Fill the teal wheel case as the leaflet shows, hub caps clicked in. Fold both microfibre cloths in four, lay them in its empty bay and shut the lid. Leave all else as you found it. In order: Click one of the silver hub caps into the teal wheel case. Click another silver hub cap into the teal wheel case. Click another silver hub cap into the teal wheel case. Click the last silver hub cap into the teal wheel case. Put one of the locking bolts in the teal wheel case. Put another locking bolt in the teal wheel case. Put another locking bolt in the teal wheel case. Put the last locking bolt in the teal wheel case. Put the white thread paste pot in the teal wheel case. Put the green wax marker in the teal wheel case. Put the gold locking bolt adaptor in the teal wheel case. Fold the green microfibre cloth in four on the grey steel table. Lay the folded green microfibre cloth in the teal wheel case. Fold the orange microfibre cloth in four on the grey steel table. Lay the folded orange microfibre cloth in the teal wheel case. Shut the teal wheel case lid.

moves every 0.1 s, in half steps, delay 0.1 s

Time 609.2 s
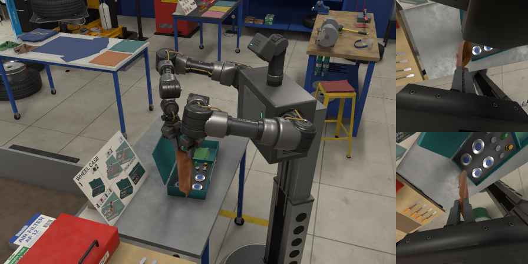C533 R473752606513598488569500573009e460669673 L488752593487598512569500573003e497664527

B500500469
R500500504 B500500459
B500500451
R501500504 L501500504 B500500443
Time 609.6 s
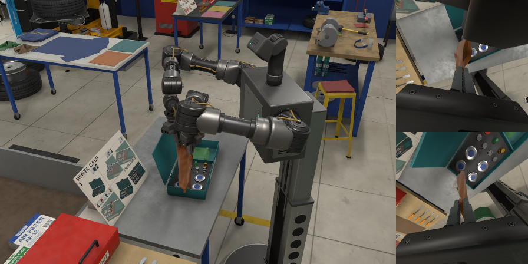C533 R474752618512598487576500566009e466669684 L488752602489598513575500566003e491664534

B500500437
B500500431
L502498500 B500500426
B500500422
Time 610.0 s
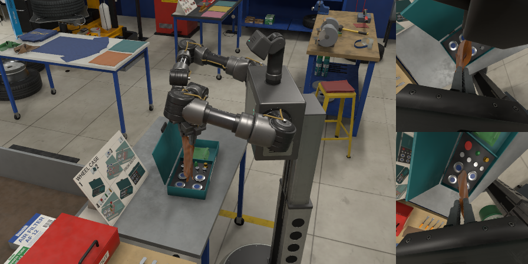C533 R480752639509598485587500550009e484669705 L490752622491598515587500550003e481664554

R502498502 B500500419
L502500502500502500500 B500500418
B500500418
R502500498 B500500419
